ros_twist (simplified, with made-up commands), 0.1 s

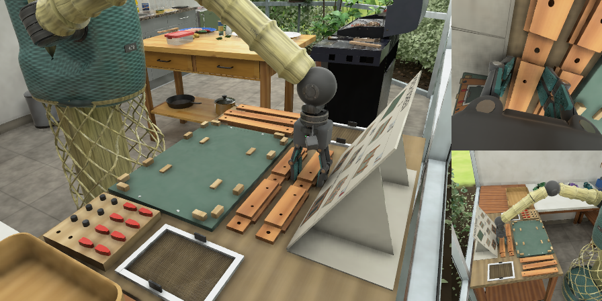R 968 -212 20, 0 0 -100, -100 4 0, 56. Base. Camera 1162 -937 493, -46 75 -48, 87 49 -5

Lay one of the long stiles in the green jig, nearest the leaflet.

twist: {linear: {x: -0.003, y: 0.000, z: 0.005}, angular: {x: 0.00, y: 0.00, z: 0.00}}
gripper: {position: 0.030}
cmd_vel: {linear: {x: 0.000, y: 0.000}, angular: {z: 0.00}}
